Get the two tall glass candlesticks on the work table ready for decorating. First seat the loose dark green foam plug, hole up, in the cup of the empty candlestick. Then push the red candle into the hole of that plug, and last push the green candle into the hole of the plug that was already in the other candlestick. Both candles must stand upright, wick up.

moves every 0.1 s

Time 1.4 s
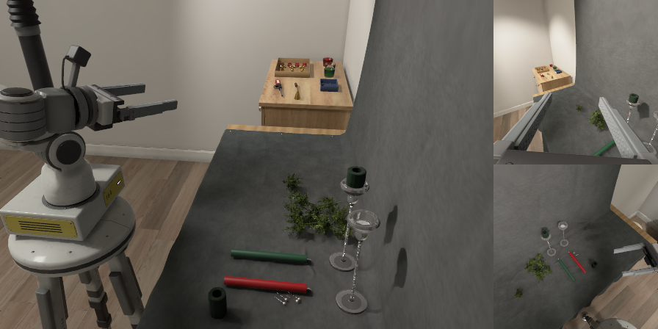C530 R456561428560517578577514437080e342548418

hold
R500502500500501501500
R501505499500502502500
R503511497499505503500
R505517495498508505497
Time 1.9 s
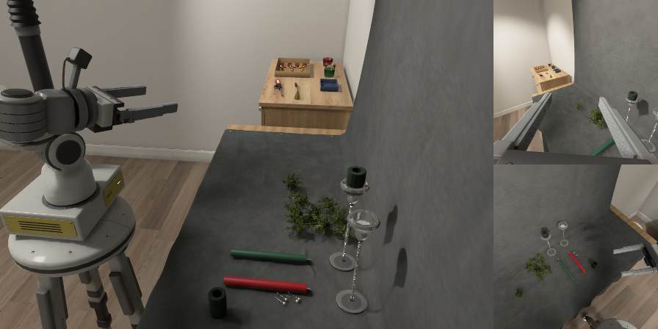C530 R456563428562519576575516435080e342548419

R506525494497511507500
R508531493497513510500
R509536492497515511500
R509538491497517512497
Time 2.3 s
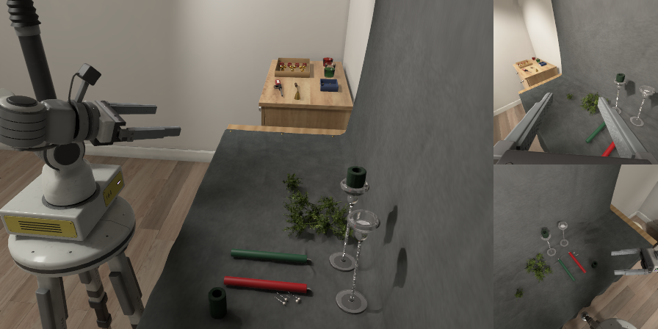C530 R459574425571529564561521423077e341543426

R509538490496517512500
R509539490496518512500e507484522
R509539490496517512500
R508539490496518512496
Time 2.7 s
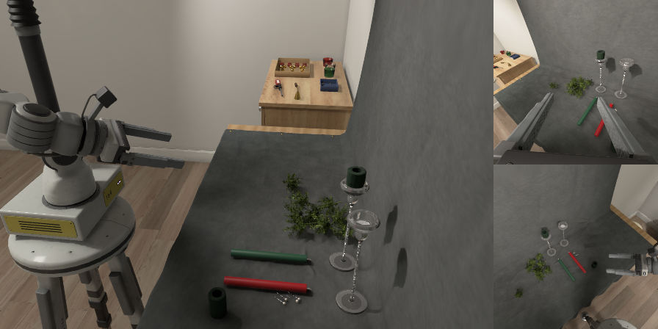C530 R463589421578543545538525411074e343537434

R508539490496517512500
R507539490496517512500
R507539489496517512500
R507539490496518513497
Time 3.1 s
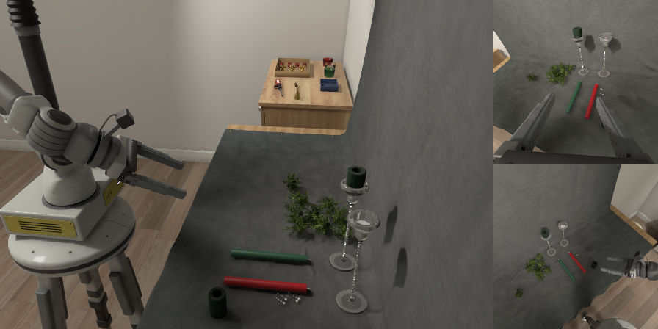C530 R466605417578558525512524404070e351530442

R507538490496518512500
R506538490496517512500
R506539490497517512500
R505539490497517512497
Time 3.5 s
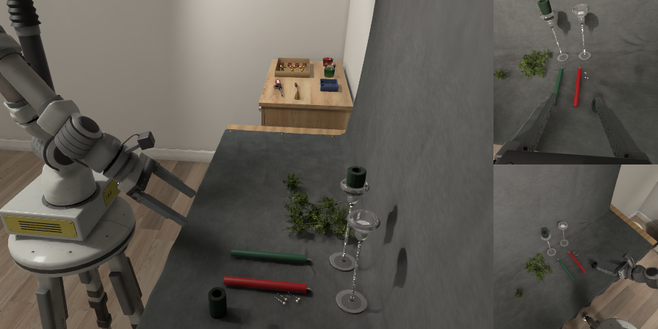C530 R468620413571570505487520403067e363525447

R505536491496516512500e537494507
R504531492496514510500e533497504
R504526493497513509500e531498503
R503524494498511507500
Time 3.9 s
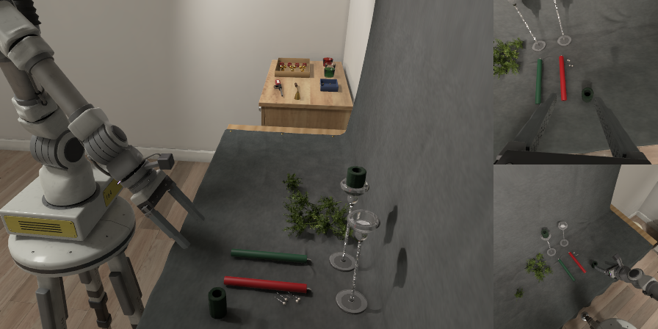C530 R470632410560579489465513407064e377524448

R503521495498509506500
R503520495498508506497
R503519495498507506496
R504521495498507505500
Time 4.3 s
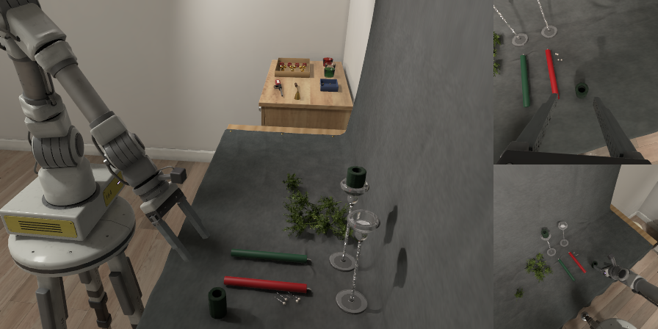C530 R471640408552583481454508411060e388524449

R504525494499507505500
R506527494499507505500
R506528494498506505500
R507528493498506504497
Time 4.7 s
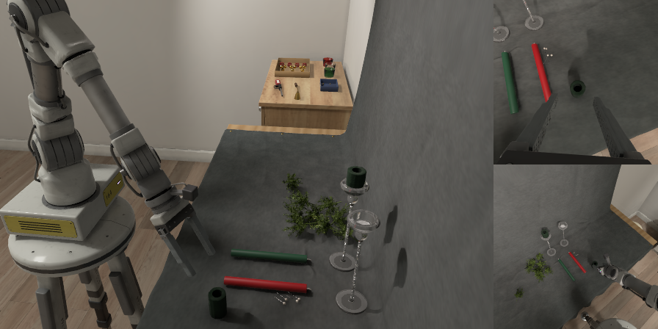C530 R474650406545586475446503416060e401527448

R506524494498505503497
R504518495499503502500
R502510498499502501500
R500504499500501501500
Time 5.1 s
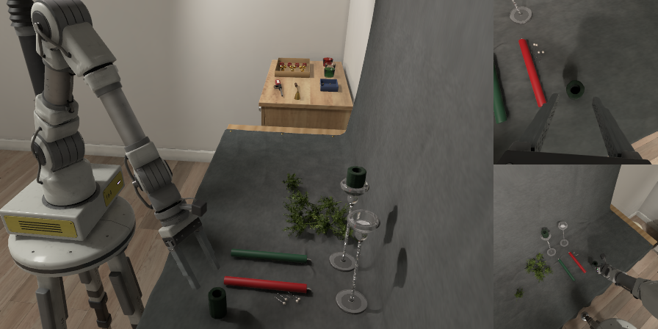C530 R475658404541587472442500418057e410531447

hold
R500500500
hold
R501501500
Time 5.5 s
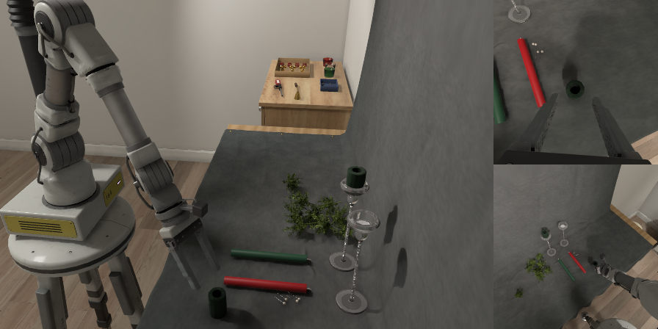C530 R475658404540587472442500419057e411531448

R502504499
R503508498500500500497
R506515497
R508520495500500500497
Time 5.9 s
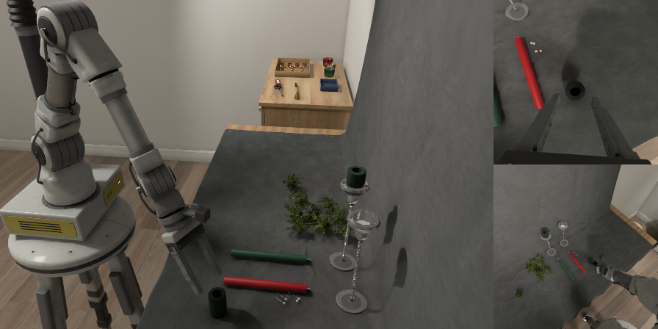C530 R477662403540587472442500419051e413533445

R510524494500499500500
R510524493500499500497
R509521495
R508517496500500499497
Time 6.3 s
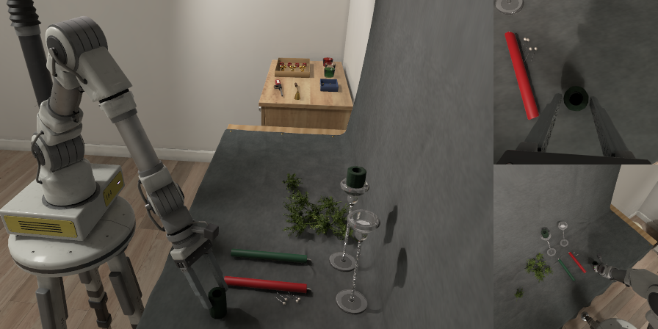C530 R481671401540587472443500418045e419539437

R505511497
R503506497
R501502499
hold
hold
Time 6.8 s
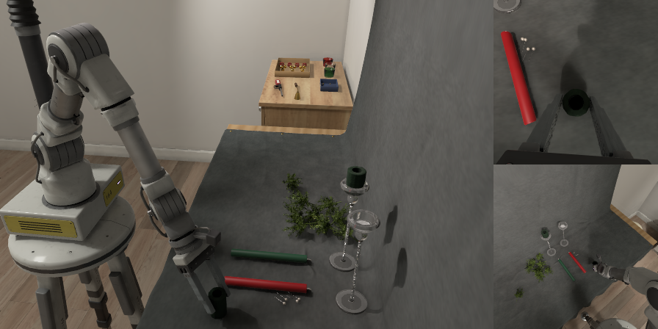C530 R482673400541587472443501418045e420542434

R500500500500500500497
R500500500500500500496
hold
R500500500500500501497
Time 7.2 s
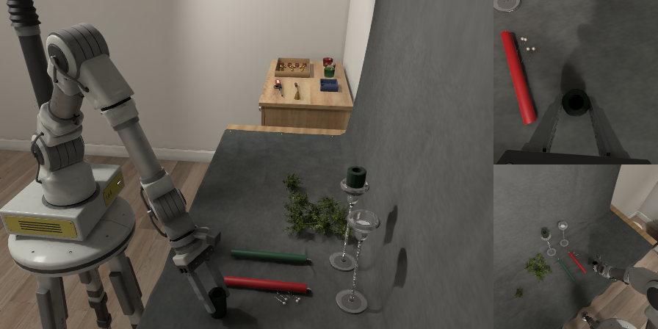C530 R482673400541587472443501418041e420542434

hold
R500500500500500500497
hold
hold
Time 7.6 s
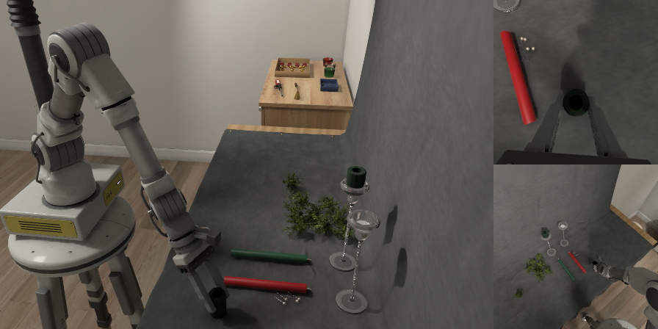C530 R482673400540587472443500418037e420542434

hold
R500501500500500500497
R500501500500500500496
R500500500500500500508
R500500500500500500508
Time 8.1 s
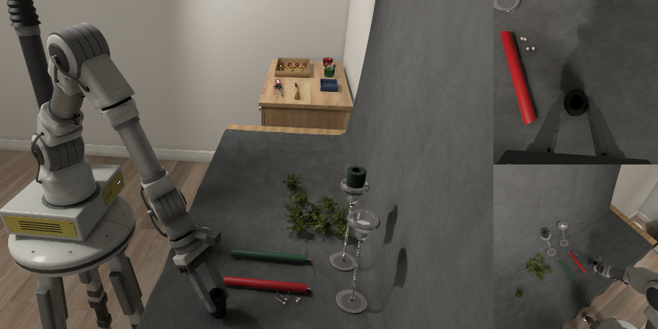C530 R482673400540587472443500418035e420542434

hold
hold
hold
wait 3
R500498500500500500508
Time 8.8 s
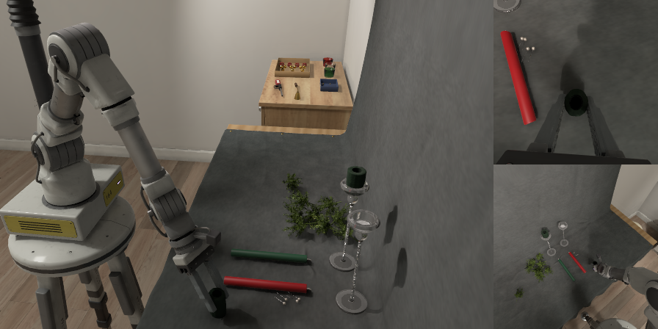C530 R482673400540587472443500418034e420542434

R500495500
R502490501
R504485501
R510478502500499500508
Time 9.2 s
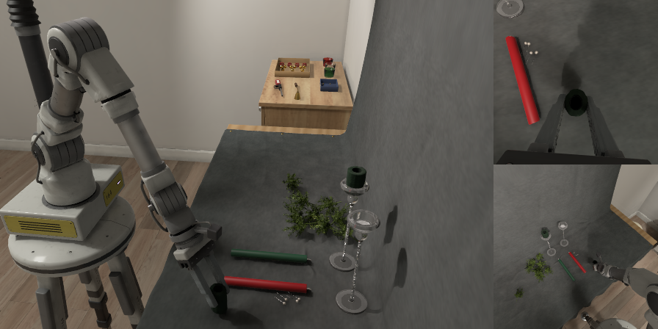C530 R483669400540587472443500418033e419540437

R515473503500498500500
R524468504500497500500
R530465505499496500500
R537463507499495501500
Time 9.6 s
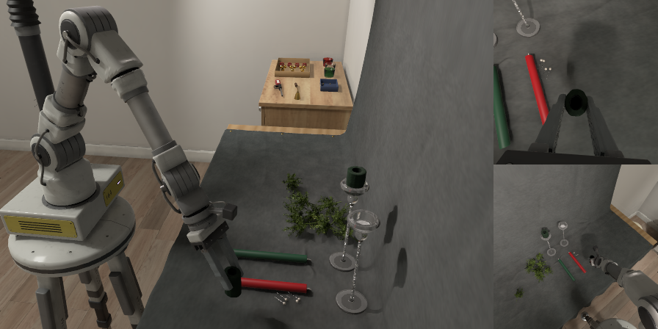C530 R492656402542587474446500416033e421535449

R540462508500495500500
R543461508500495500500
R543461507500495500500
R543461508500494500500
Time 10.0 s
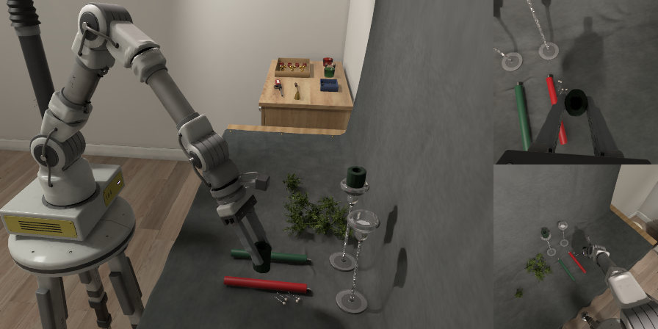C530 R509641405543587477452500412033e426535461

R543461508500494500500
R542461508500494499500
R543462508500495499500
R543461507500495499500
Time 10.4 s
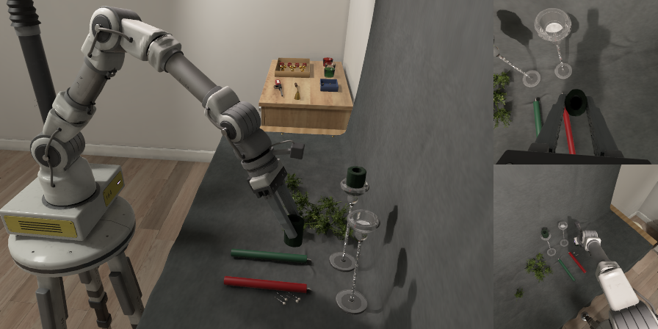C530 R525626408545587480459500409032e430538465

R542462507500495500500
R539464506500496500508
R536467505500497500500
R529473503
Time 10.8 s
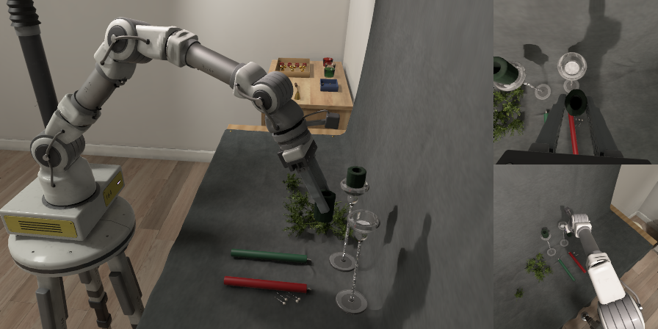C530 R540612410545587482464500407032e437544464

R524477502500498499500
R516484501
R510490501
R505496500
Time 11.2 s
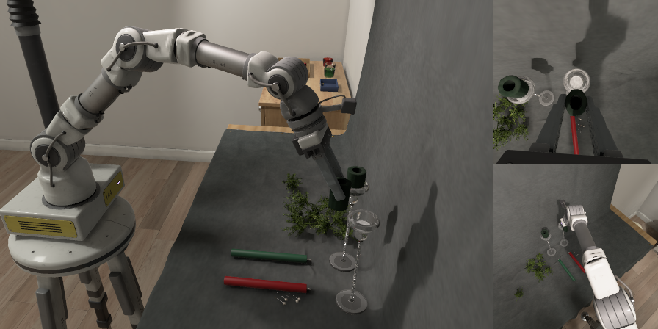C530 R545607411546587483465500406031e441548463

hold
hold
hold
R504500499499500498500
R510500496498500496500
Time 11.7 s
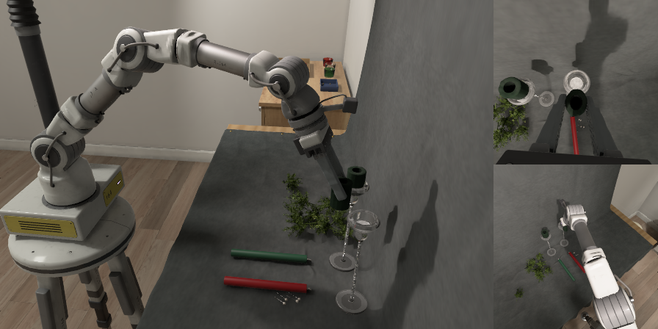C530 R546606410547587483465500406031e441548462

R518500493497500493500
R523501490496500490500
R522503491496500490500
R518504492497500492500
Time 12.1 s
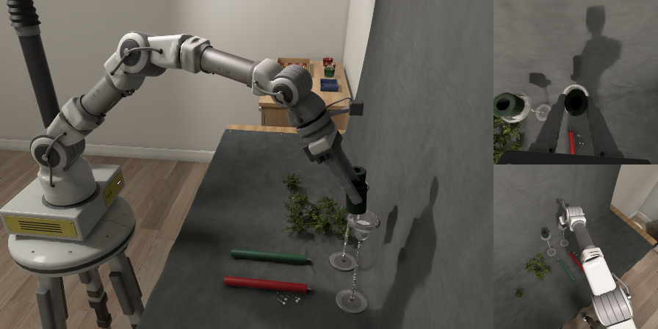C530 R554607407556580479465500406033e443550461

R512504495
R506504498499500498500
R502505500
R500505500
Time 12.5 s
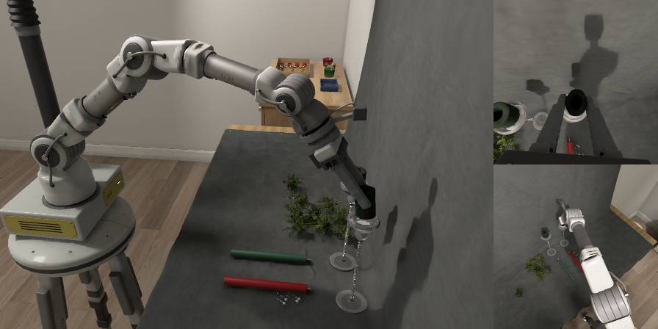C530 R557609406559577478465499406032e444552461

R499505500
R499505500
R499503501500500501508
R499502501501500502500
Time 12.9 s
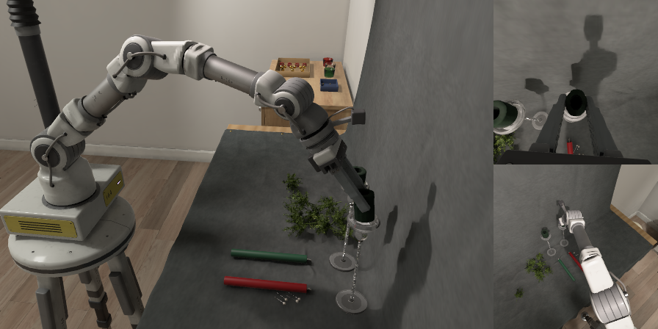C530 R557610406559578478465499406031e445552461

R500501500502500505500
R500502499503500507500
R502502499503500509500
R502503499503500508500
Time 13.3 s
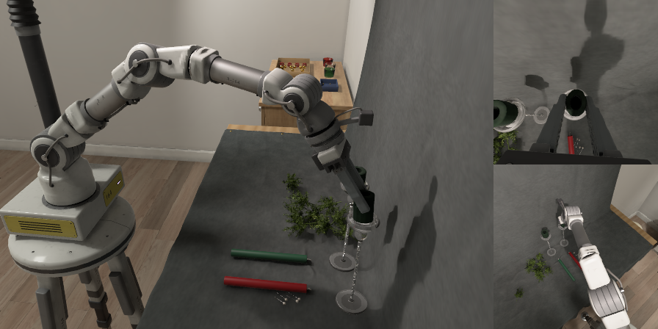C530 R557611406552583480465500406031e448557459

R502503499503500507500
R501504499502500505500
R501505499501500503500
R502506500
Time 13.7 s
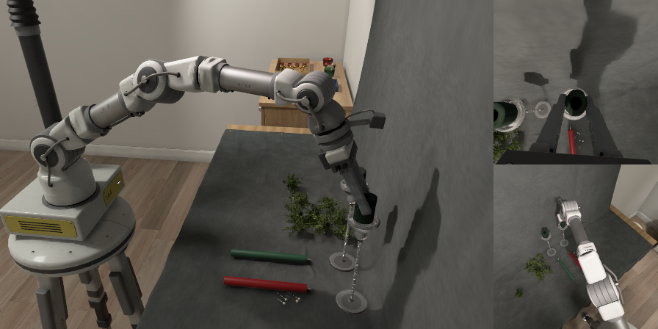C530 R557613406546587483465500406031e452564455

R501507499
R501507499
R500506500
R500505500
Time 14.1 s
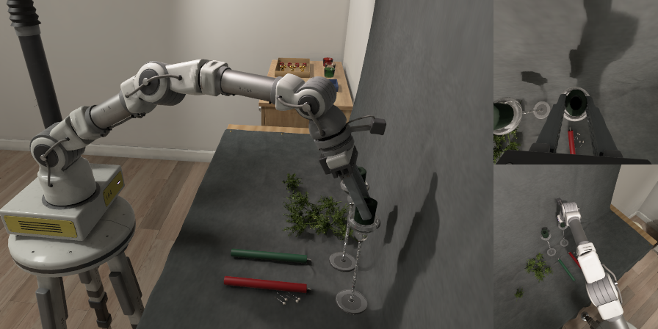C530 R558615405546587483465500406031e452564455

hold
R500504500
hold
hold
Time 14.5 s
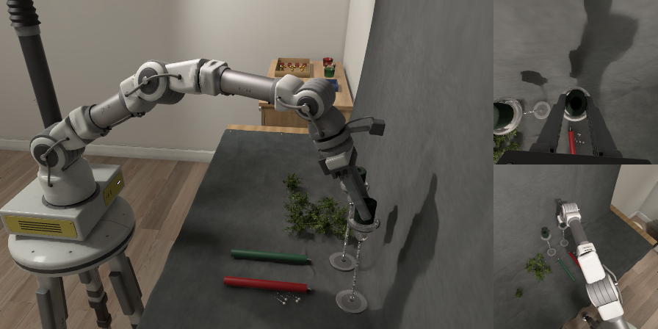C530 R558615406546587483465500406031e452564455

hold
R500502500500500501532
hold
hold
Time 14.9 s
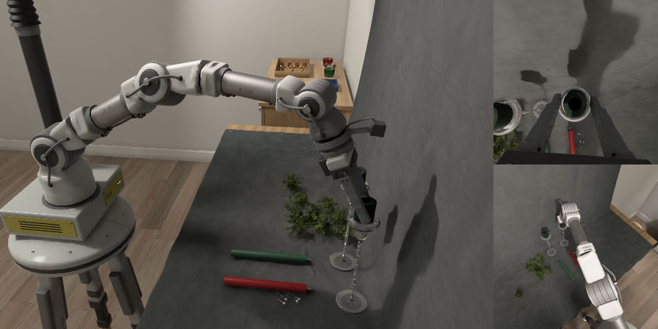C530 R558616406545587483465500406056e452564455

hold
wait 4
R499497500
R496493501
R492487503
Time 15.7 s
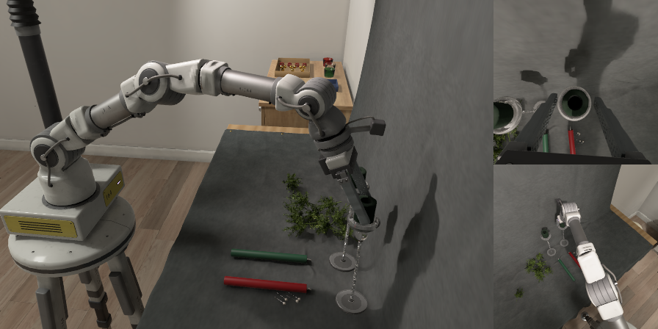C530 R557615406545587483465500406063e452564455

R488485505
R482489507500499501500
R476496509500497501500
R469508510500496501500
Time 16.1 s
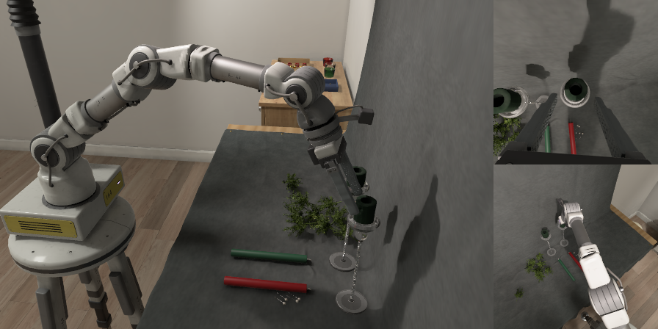C530 R551611408545588483466499406063e447555459

R464519511501496501500
R458529511501496502500e471469507
R455534511501496502500
R451537511500496502500
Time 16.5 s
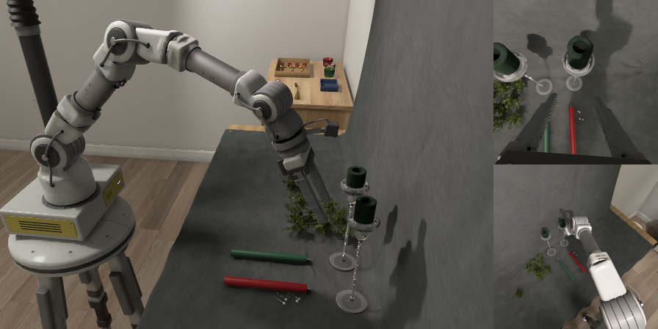C530 R536620412545588487472500404063e436543463

R450537510500496502500
R449536510501496502500
R449535509501496502500
R449535510501496502500
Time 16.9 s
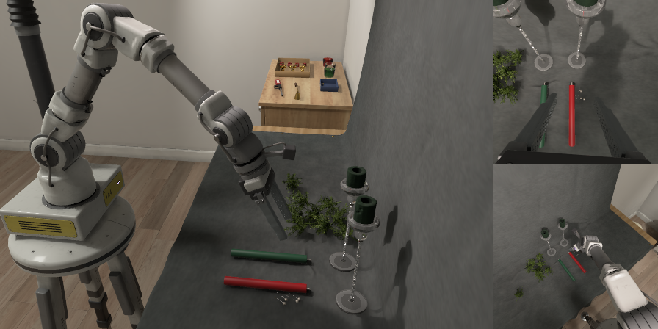C530 R516634416544589489477500403063e425535462

R450535510500496502497
R453535509501497502500
R458537508501497502500
R468538506501497502500
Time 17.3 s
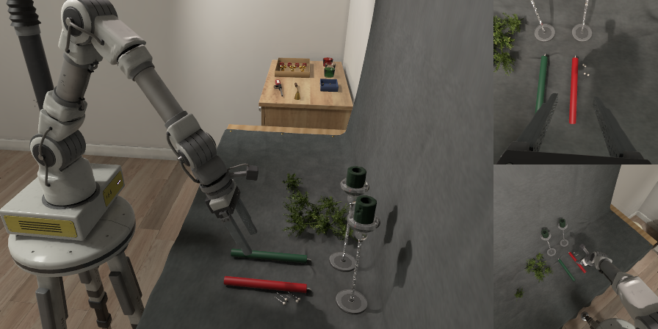C530 R498648420543590492482500402060e418532458

R478537504
R489533502500498501500
R496528501
R501521500
